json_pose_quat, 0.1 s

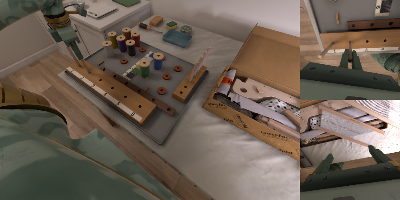R 537 -430 323, 0 0 -100, 0 -100 0, 110. L 363 536 146, -1 1 -100, -28 -96 -1, 11. Base. Head 36 57. Camera 195 42 463, 44 32 -84, 59 -80 0
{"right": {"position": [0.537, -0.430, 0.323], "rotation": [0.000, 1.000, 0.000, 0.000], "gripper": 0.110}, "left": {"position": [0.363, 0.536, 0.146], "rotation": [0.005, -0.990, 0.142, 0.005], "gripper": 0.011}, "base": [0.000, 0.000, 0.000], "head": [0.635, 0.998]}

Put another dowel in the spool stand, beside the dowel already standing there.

{"left": {"position": [0.363, 0.535, 0.143], "rotation": [0.003, -0.990, 0.142, 0.006], "gripper": 0.000}}
